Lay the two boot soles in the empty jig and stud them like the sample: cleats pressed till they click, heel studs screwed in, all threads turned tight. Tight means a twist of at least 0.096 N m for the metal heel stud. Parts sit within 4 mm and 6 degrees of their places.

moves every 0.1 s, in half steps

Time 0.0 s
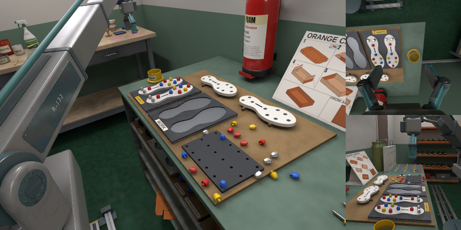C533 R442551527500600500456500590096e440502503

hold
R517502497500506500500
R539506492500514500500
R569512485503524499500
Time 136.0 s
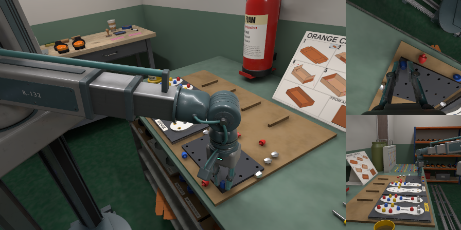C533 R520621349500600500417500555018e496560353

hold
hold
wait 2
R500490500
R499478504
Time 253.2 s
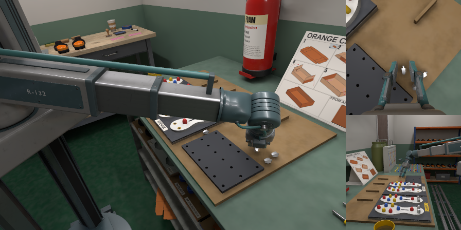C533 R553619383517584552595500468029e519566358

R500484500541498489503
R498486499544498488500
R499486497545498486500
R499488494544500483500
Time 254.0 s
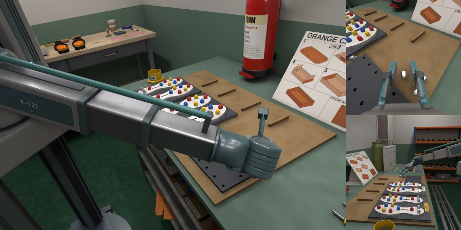C533 R552616381528549583595500468032e513580341

hold
hold
hold
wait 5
R500504500492500502500
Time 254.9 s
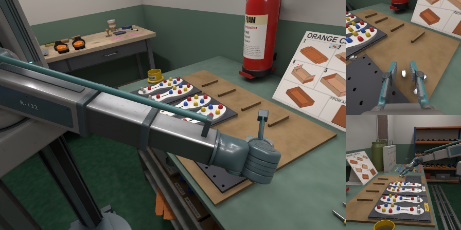C533 R552616381529547583595500468032e513582340

R500508500482498505500
R500510500476498508500
R500512500475498510500
R500514500481498507500
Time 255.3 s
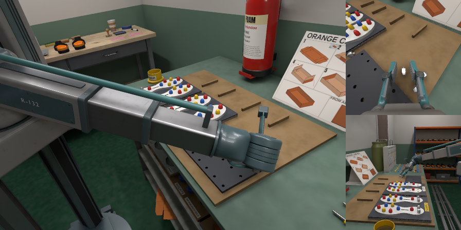C533 R552618381525559577595500469032e514578342

R500516500
R500520500
R500522500
R500522500
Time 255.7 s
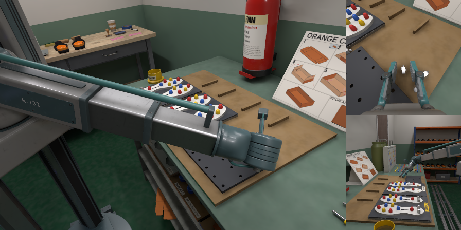C533 R552621381524561575595500469032e515579344

R500516500
R500510500
hold
hold
R500500500500500500468
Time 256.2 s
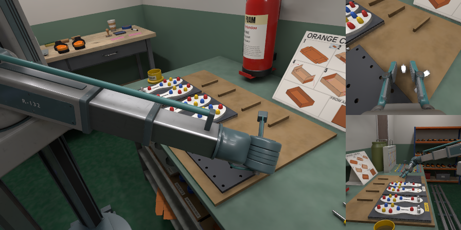C533 R552623381524561575595500469032e515581344

hold
hold
hold
hold
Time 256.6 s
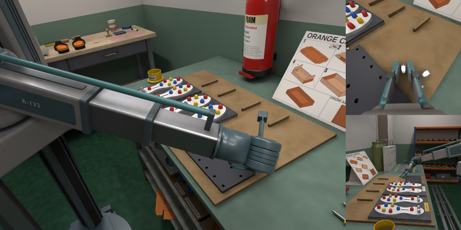C533 R552623381524561575595500469018e515581344

hold
hold
hold
R500494500
R500488500497500501500
